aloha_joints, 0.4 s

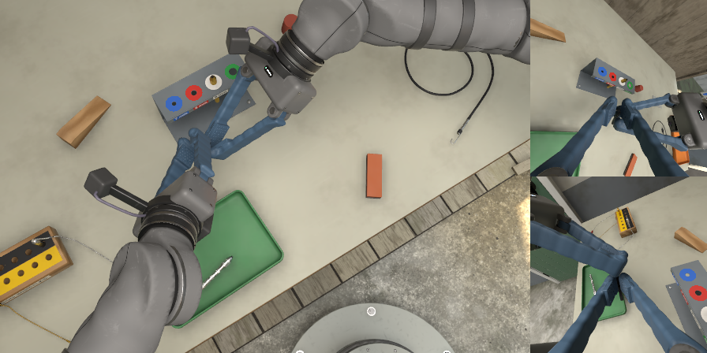R joints 62 37 -64 91 -94 66 -50, 584 -17 167, 7 80 -60, 95 -24 -20, 4. L joints 84 41 -96 113 -144 44 81, 598 9 191, 55 -59 -59, -20 -78 59, 7. Camera 352 106 897, 20 -19 -96, -68 -73 0
[1.474, 0.724, -1.674, 1.981, -2.520, 0.762, 1.420, 0.06, 1.086, 0.647, -1.125, 1.584, -1.642, 1.155, -0.871, 0.03]

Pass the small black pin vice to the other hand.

[1.474, 0.724, -1.674, 1.981, -2.520, 0.762, 1.420, 0.00, 1.086, 0.647, -1.125, 1.584, -1.642, 1.155, -0.871, 0.24]
